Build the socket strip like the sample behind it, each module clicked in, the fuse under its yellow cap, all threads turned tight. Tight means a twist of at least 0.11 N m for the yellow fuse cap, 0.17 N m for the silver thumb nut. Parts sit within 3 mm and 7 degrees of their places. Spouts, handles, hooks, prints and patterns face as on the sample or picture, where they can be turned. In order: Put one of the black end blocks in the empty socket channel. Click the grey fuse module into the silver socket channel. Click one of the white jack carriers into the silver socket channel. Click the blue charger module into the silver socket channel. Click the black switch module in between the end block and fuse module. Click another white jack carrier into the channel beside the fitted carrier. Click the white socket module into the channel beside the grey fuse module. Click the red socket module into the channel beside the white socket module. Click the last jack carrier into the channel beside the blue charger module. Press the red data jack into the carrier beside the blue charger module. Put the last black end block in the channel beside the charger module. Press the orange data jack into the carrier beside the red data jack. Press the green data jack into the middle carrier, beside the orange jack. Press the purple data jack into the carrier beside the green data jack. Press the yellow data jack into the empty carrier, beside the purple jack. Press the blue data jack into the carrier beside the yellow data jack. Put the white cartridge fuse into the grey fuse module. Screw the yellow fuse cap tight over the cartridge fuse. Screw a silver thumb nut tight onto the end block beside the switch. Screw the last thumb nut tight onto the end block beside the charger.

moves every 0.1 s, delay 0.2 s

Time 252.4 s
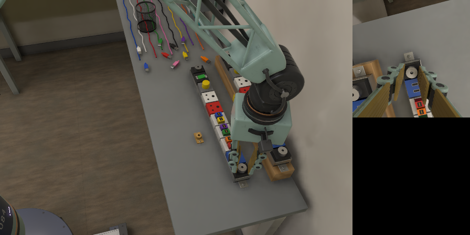C551 R547688361500600500400500505031e462522349

R500500500500459500500
R500500500500460500500
R500501499500461500500
R500500500500468500500
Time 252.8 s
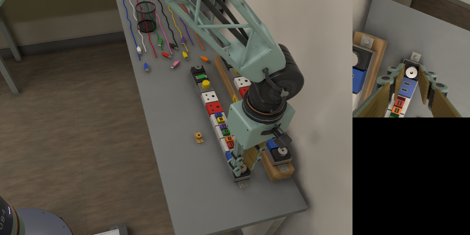C551 R547688361500600500414500448031e462522349

R500499500500477500500
R500500500500488500500
hold
hold
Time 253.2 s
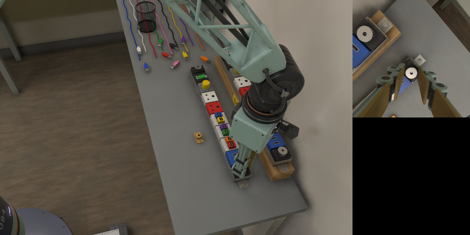C551 R547688361500600500443500418031e462522349

R500500500500500500486
hold
hold
hold
hold
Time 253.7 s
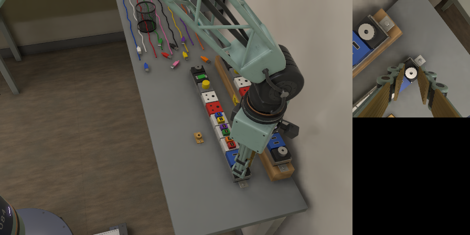C551 R547688361500600500444500417031e462522349

hold
hold
R500500500500500500490
hold
hold
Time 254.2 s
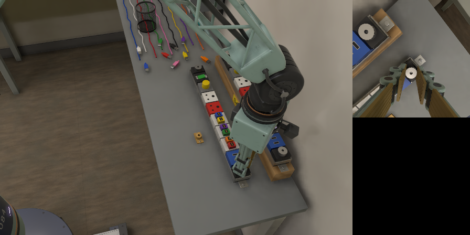C551 R547688361500600500444500417024e462522349

hold
hold
R500500500500508500500
R500501500500517500500
R500501500500528500500
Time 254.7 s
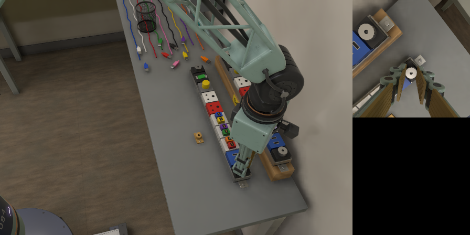C551 R547688361500600500443500418023e462522349

R500501500500536500500
R500501500500541500500
R500501500500541500500
R500501501500541500500
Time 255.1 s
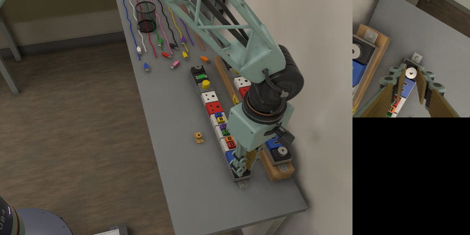C551 R547688361500600500414500449023e462522349

R500501501500541500500
R500501501500541500500
R501501500500541499500
R501501500500541499500
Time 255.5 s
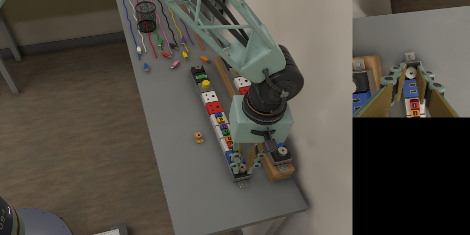C551 R547688361500600500400500506023e462522349

R501501500500541499500
R501501501500541499500
R501501501500541499500
R501500500500541499500
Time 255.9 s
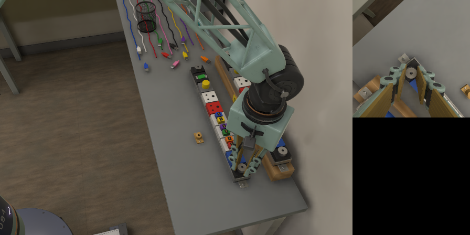C551 R547688361500600500420500560023e462522349

R501500500500541499500
R501500500500542499500
R501500500500541499500
R501500500500541499500
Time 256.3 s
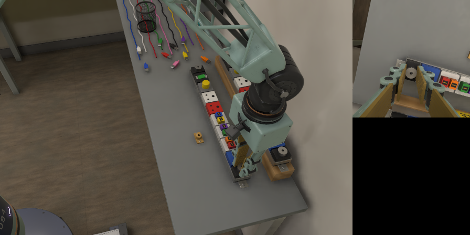C551 R547688361500600500461500592023e462522349

R501500500500541499500
R501500500500541499500
R501500500500541499500
R501500500500541500500
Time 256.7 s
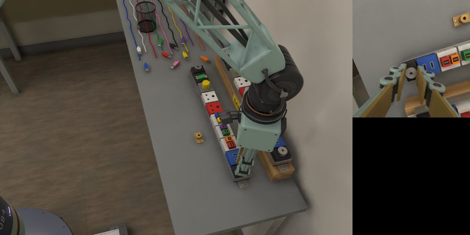C551 R547688361500600500527500596023e462522349

R501500500500541500500
R501500499500541500500
R501500499500541500500
R501500499500541500500
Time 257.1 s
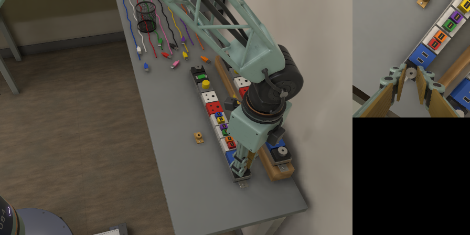C551 R547688362500600500576500565023e462522349

R501500499500541500500
R501500499500541500500
R501500499500541500500
R501500499500541500500
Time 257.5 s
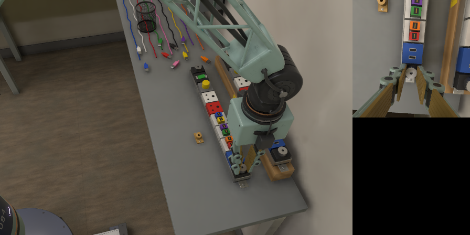C551 R547688362500600500598500519023e462522349

R501500499500541500500
R500500499500541500500
R500500499501541500500
R500500499501541500500
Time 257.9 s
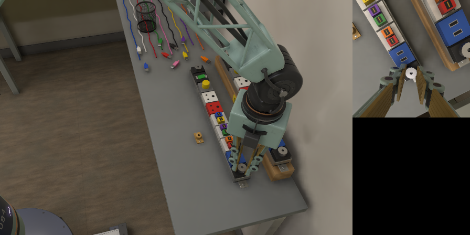C551 R547688362501600500589499454023e462522349

R500500499501540500500
R500500499500532500500
R500500499500521500510
R500499499500504501508
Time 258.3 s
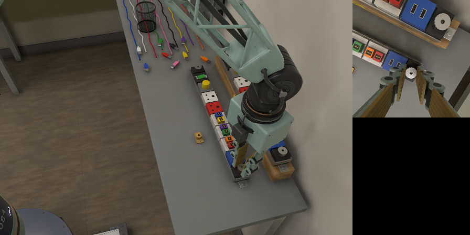C551 R547688361501600500549499413023e462522349

R500499500500488500500
R500500501500473500500
R500500500500464500500
R501500500500460500500
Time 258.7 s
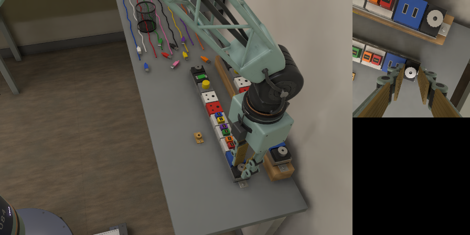C551 R547688361501600500550500413032e462522349

R500500500500460500500
R500500500500460500500
R500500500500459500500
R500500500500459500500
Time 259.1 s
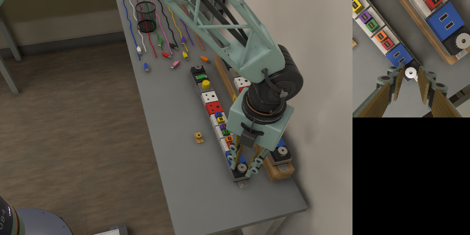C551 R547688361501600500588500453032e462522349

R500500500500460500500
R500500500499460500500
R500500500499460500500
R500500500500460500500
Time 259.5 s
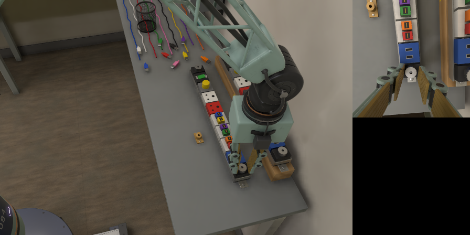C551 R547688361501600500599499510032e462522348

R500500500500460500500
R500500500500460500500
R500500500500460500500
R500500499500460500500
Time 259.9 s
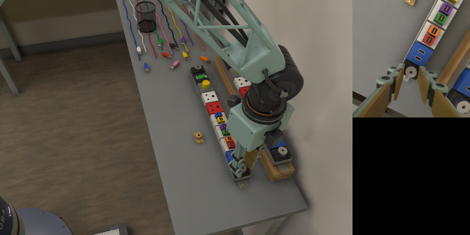C551 R547688361501600500582499557032e462522348

R500500500500460500500
R500500500499460500500
R500500500499460500500
R500500500500459500500
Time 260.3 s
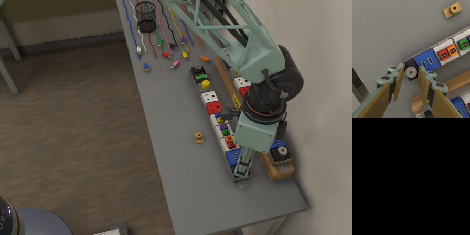C551 R547688361500600500530499595032e462522348

R500500500500460500500
R500500500500460500500
R500500501500460500500
R500500500500460500500
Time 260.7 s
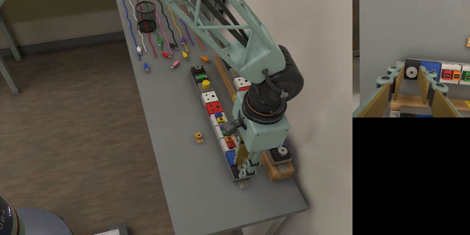C551 R547688361500600500473500596032e462522348

R500500500500460500500
R500500500499460500500
R500500500499459500500
R500500500500459500500
